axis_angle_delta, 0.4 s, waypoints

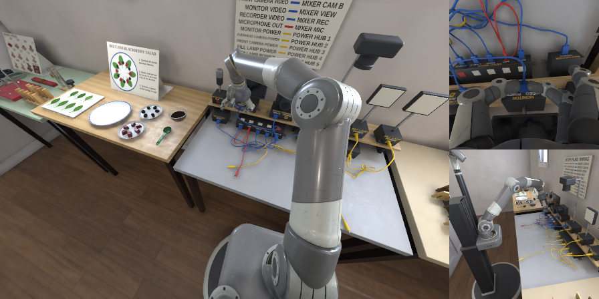R 707 291 167, 28 -5 -96, 25 97 2, 13, tips 0 -20 157, 30 95 176, 0 16 160, -30 96 176. Base. Head 16 52. Camera 12 178 700, 59 17 -79, 28 -96 0

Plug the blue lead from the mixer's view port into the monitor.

position: 1.4 1.3 -2.9; rotation: -0.05 -0.63 0.78 8.1; gripper: 0.0; thumb: 0.0 2.0 -1.3; index: 0.0 0.0 0.0; middle: 0.0 -3.3 -2.3; ring: 0.0 0.0 0.0
head: 0.1 0.0
